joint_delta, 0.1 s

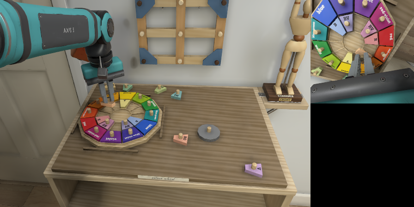R joints -1 3 106 -1 71 -36, 674 12 93, 0 -1 -100, -61 79 0, 11. Camera 81 -276 541, 78 18 -60, 20 -98 -4

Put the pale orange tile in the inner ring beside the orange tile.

R488513490503495528489
